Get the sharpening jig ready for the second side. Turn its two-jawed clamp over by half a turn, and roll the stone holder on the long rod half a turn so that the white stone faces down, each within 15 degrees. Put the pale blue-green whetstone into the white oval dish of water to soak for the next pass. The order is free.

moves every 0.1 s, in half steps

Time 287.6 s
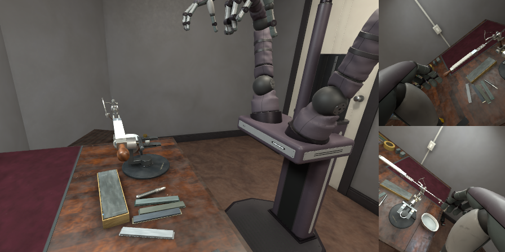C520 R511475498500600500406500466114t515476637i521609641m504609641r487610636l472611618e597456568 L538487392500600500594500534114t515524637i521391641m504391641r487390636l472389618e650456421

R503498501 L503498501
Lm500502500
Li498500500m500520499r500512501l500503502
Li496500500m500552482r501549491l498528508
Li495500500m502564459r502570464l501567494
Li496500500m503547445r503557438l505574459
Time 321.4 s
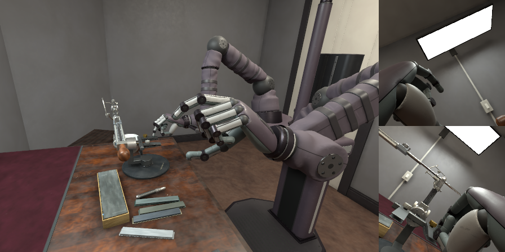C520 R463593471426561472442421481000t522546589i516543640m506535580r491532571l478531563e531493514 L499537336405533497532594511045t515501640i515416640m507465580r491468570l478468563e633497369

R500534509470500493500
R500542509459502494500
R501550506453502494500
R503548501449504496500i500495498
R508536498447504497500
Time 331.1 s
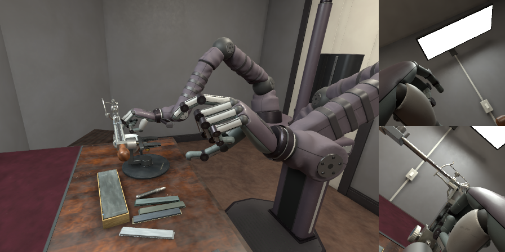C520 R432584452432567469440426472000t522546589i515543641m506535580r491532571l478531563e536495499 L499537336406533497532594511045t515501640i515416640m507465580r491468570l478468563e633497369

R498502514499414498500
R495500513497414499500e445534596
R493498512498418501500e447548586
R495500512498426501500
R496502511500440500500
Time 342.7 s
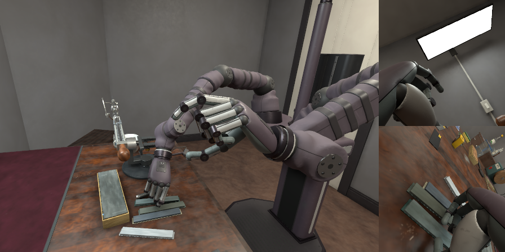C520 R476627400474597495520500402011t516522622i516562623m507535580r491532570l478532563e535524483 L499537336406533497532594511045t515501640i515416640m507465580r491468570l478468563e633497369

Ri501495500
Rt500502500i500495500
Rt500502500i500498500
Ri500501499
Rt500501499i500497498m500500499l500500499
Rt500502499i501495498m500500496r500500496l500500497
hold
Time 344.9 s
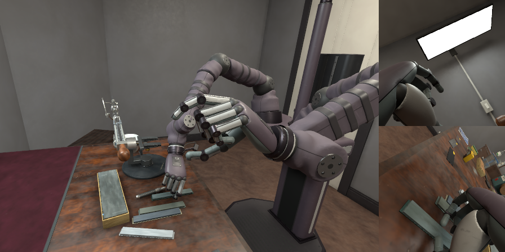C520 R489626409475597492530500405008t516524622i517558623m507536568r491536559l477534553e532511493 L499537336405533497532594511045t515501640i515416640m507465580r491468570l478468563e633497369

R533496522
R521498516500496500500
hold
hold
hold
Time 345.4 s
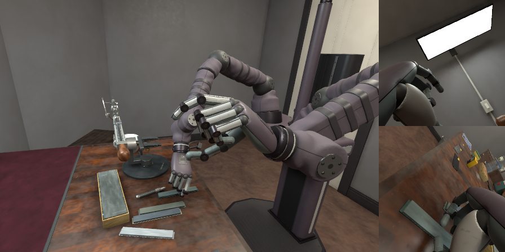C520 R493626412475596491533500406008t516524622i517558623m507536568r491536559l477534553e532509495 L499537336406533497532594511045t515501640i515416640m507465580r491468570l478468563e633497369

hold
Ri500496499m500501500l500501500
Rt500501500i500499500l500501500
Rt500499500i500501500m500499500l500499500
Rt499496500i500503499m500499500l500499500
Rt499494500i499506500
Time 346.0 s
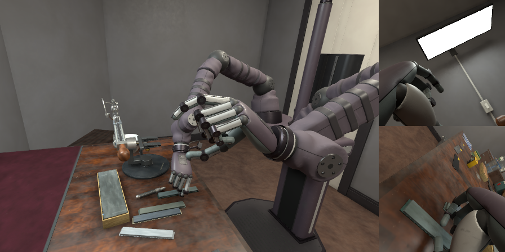C520 R493626412475597491533500406010t515523622i516559623m507536568r491536559l477534553e532509495 L499537336406533497532594511045t515501640i515416640m507465580r491468570l478468563e633497369

Ri499506500m500499505r500498505l500499504
Rt500498500m500500508r500498506l501499506
Rm500500508r500499507l501499506
Rm500500506r500498506l500499505
Rl500499503
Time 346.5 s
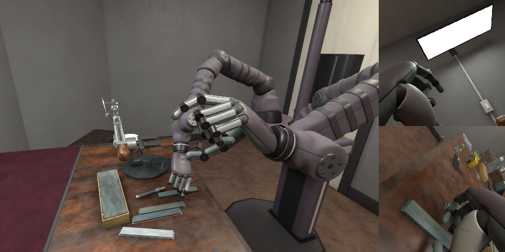C520 R493626412475597492533500406017t515518622i515565623m507535578r491533568l478532560e532509495 L499537336406533497532594511045t515501640i515416640m507465580r491468570l478468563e633497369

Rt500501500m500500502
R501502502r500500501l500500501
R501508502
R501512502
R501514502
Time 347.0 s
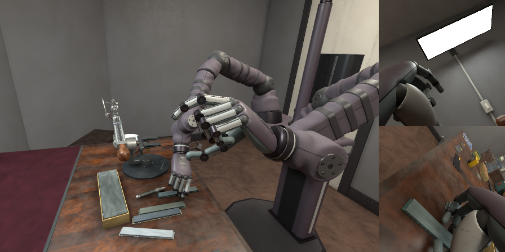C520 R493628412475597492533500406016t515519622i515565623m507535579r491532570l478532562e531510495 L499537336406533497532594511045t515501640i515416640m507465580r491468570l478468563e633497369

R501514502
R502514504
R502498504
Rt501500500
hold
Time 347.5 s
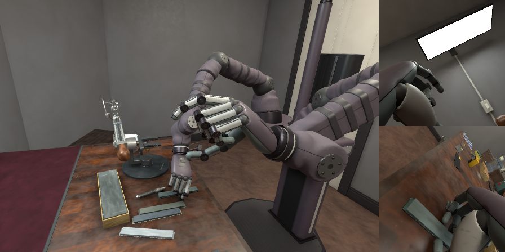C520 R493628412475597491533500406016t515519622i515565623m507535579r491532570l478532562e531511495 L499537336406533497532594511045t515501640i515416640m507465580r491468570l478468563e633497369

hold
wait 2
Rt500505500i500495500
R501500502
Ri500495500
Rt500497500i501495500
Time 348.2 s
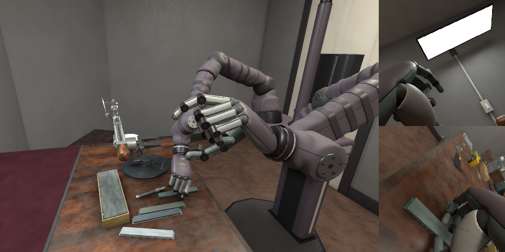C520 R493628412475597491533500406010t516523622i516561623m507535579r491532570l478532562e531510495 L499537336406533497532594511045t515501640i515416640m507465580r491468570l478468563e633497369

Rt500498500i500498500
Rt500503499i501496498m500500498r500500498l500500498
Rt500508498i501494496m500500496r500500496l500500497
Rt500508498i501493496m500500496
R501490502t501509498i502491496m500500496r500501496l500501497
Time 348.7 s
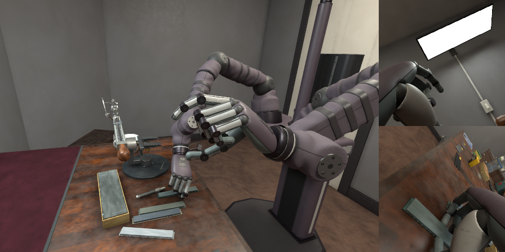C520 R493629412475597492533500406009t516523621i516559622m507535575r491532566l478532560e531511495 L499537336406533497532594511045t515501640i515416640m507465580r491468570l478468563e633497369

R501478502t500505499i501493498m500500496r500501496l500501497
R500458504t500503500i500496499m500500496l500501497
R496438506500502500500t500502499i500495498m500500496r500501497l500501497
R491416513500506500500i501495498m500500496r500501497l500501497
R481396520500512500500t500504498i501494497m500501497r500501497l500501497
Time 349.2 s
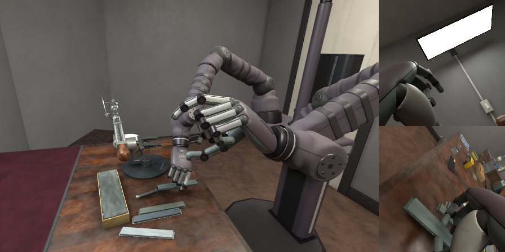C520 R492619413475596492532500405009t516524622i516559623m507535568r491534560l478534554e533505497 L499537336406533497532594511045t515501640i515416640m507465580r491468570l478468563e633497369

R470382535500518500500i501493497m500501498r500501497
R462376545500524500500t500505498i501492496m500502498r500502498l499501498
R451376555499530498500t500506498i502491496l499501499
R442380564500536500500t500507497i502490495r500501499
R437384571500540500500t500508497
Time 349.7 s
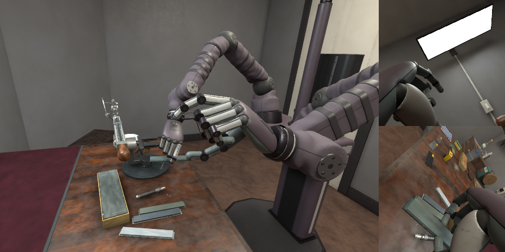C520 R483595423474597496514500401010t516524622i516559623m507537566r491536558l477535552e540488503 L499537336405533497532594511045t515501640i515416640m507465580r491468570l478468563e633497369

R435388577500542500500
R435396586500546500500
R436406596500550500500
R435422608500554500500
R438436618500558500500
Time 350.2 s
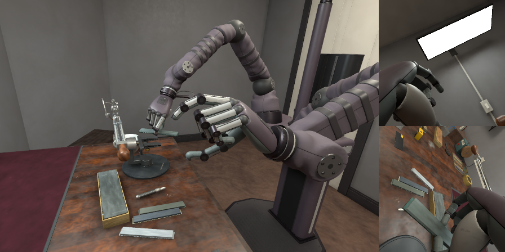C520 R470577440475597505481500402009t516524622i516559623m507537566r491536557l477535552e549476508 L499537336405533497532594511045t515501640i515416640m507465580r491468570l478468563e633497369

R440456628502562499500e544470489
R443470633502564499500e541478480
R445486637503566501500
R445498637501566502500
R441514634501566502500
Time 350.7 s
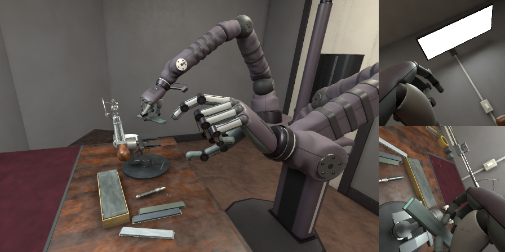C520 R458573467480597515441500420009t516524622i516559623m507537566r491536557l477535552e556471506 L499537336406533497532594511045t515501640i515416640m507465580r491468570l478468563e633497369

R434526628501564502500
R425542619503560501500
R418554610501558502500
R413568599501554502500
R410578589501550502500
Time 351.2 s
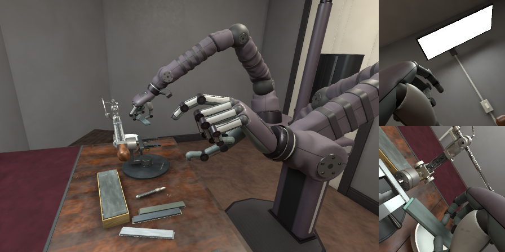C520 R442583489488597522414501450009t516524622i516559623m507537566r491536557l477535552e550481497 L499537336406533497532594511045t515501640i515416640m507465580r491468570l478468563e633497369

R410586580501546502500
R410592576501542502500
R412596570500540500500
R418598565500538500500
R438594551500530500500
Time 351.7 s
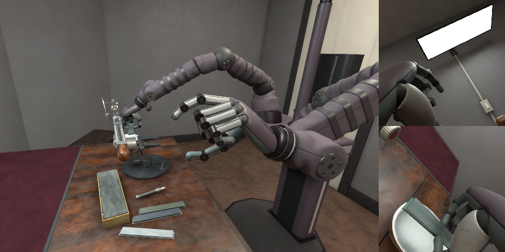C520 R425601503495597525403501477009t516524622i516559623m507537566r491536557l477535552e536506490 L499537336406533497532594511045t515501640i515416640m507465580r491468570l478468563e633497369

R458586536501520502500
R477568520
R490550512
R497528504499502503500
hold
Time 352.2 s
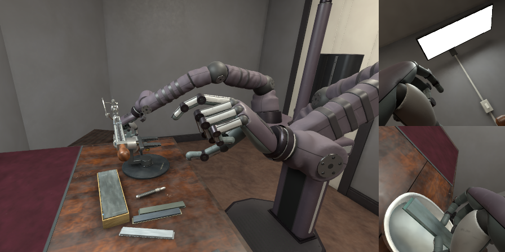C520 R420613506496596526401500483009t516524622i516559623m507537566r491536557l477535552e530521490 L499537336406533497532594511045t515501640i515416640m507465580r491468570l478468563e634497369

R501502502
hold
hold
R502502504
R502506504
R502510504
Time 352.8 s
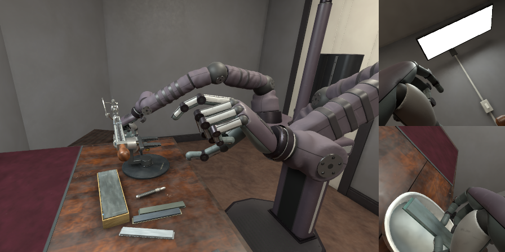C520 R420614506496597526401500483009t516524622i516559623m507537566r491536557l477535552e530521490 L499537336406533497532594511045t515501640i515416640m507465580r491468570l478468563e633497369

R501512502
R501512502
R501514502
R501514502
R501514502
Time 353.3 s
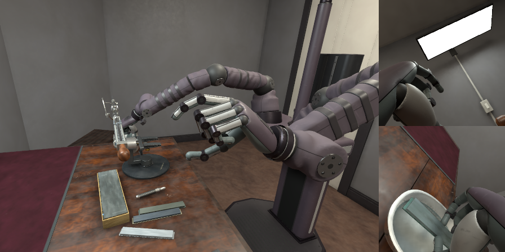C520 R420617506496597526401500483009t516524622i516559623m507537566r491536557l477535552e530523490 L499537336406533497532594511045t515501640i515416640m507465580r491468570l478468563e633497369

R502514504
R502514504
R502514504
R503514501
R503514501
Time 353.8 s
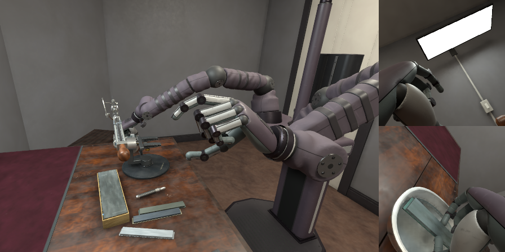C520 R420620506496597526401500483009t516524622i516559623m507537566r491536557l477535552e529525490 L499537336406533497532594511045t515501640i515416640m507465580r491468570l478468563e633497369

R501514502
R502512504
R502512504
R501512502
R501514502
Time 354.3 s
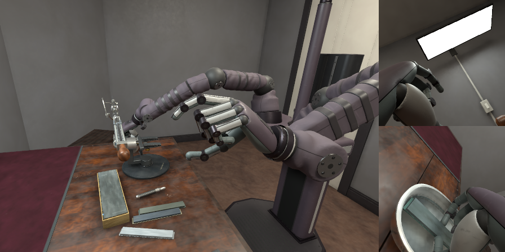C520 R420623506496597526401500483009t516524622i516559623m507537566r491536557l477535552e529527490 L499537336406533497532594511045t515501640i515416640m507465580r491468570l478468563e633497369

R501514502
R501498502
hold
hold
hold
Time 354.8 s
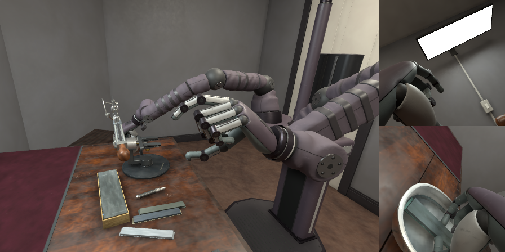C520 R420623506495597526401500483009t516524622i516559623m507537566r491536557l477535552e529528490 L499537336406533497532594511045t515501640i515416640m507465580r491468570l478468563e633497369

hold
hold
Rt500506498i502491495
Rt500503499i501496498
Rt500499500i500501500
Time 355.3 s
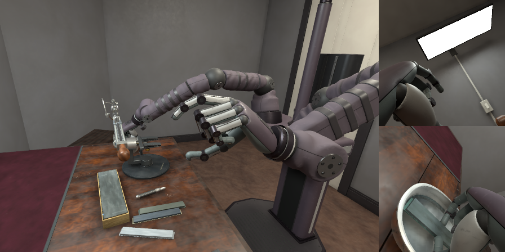C520 R420623506496597526401500483010t516524622i517559623m507537566r491536557l477535552e529528491 L499537336406533497532594511045t515501640i515416640m507465580r491468570l478468563e633497369

Rt499497500i499503500
Rt499496500i499504500
hold
Rt500497500
R502494504
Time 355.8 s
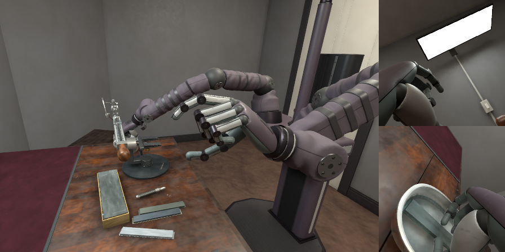C520 R420623506495597526401500483012t516522621i516561622m507537566r491536557l477535552e529528490 L499537336406533497532594511045t515501640i515416640m507465580r491468570l478468563e633497369

R501484502t500497500
R503466501t500496501i500504501
R504446503
R509422505i501500500
R515404508t500501500i500499500m500499505r500498505l501498504
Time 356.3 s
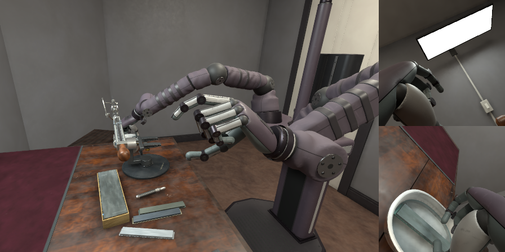C520 R421614506495597526401500483018t516518622i516564623m507537566r491536558l477535552e530522490 L499537336406533497532594511045t515501640i515416640m507465580r491468570l478468563e633497369

R526392512t500502499m500498509r500498506l501497506
R538386515m500498509r500498506l501497507
R550388520m500499507r500499507l500499506
R560392522t500501500m500500505r500498506
R562400523l500500502
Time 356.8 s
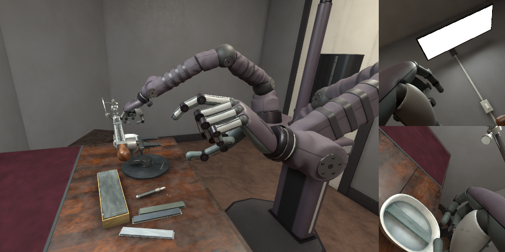C520 R429592509495597526401499483014t516520621i516563623m507535579r491532569l478532562e538502491 L499537336405533497532594511045t515501640i515416640m507465580r491468570l478468563e633497369

R560410522r500499502
R548430516r500500501
R534450514
R521470510
hold
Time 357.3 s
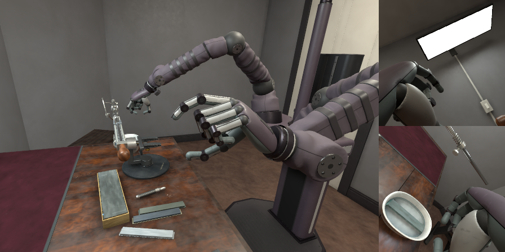C520 R437581512495597526401500483014t516521621i516563623m507535579r491532570l478532562e546490492 L499537336406533497532594511045t515501640i515416640m507465580r491468570l478468563e633497369

hold
hold
hold
hold
hold
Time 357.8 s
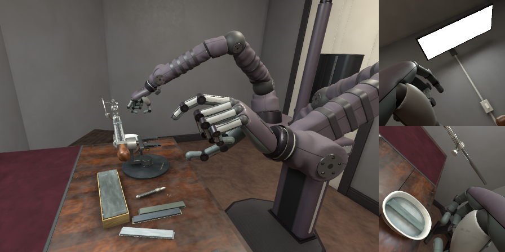C520 R437580512496597526401500483014t516521621i516563623m507535579r491532570l478532562e547489492 L499537336406533497532594511045t515501640i515416640m507465580r491468570l478468563e633497369

hold
hold
hold
hold
hold
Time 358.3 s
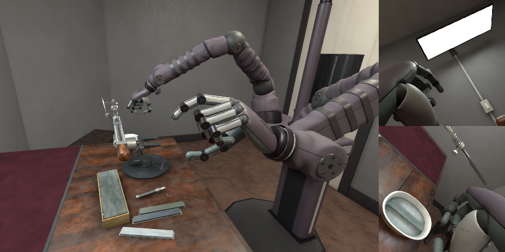C520 R437580512496597526401500483014t516521621i516563623m507535579r491532570l478532562e547489492 L499537336406533497532594511045t515501640i515416640m507465580r491468570l478468563e633497369

done
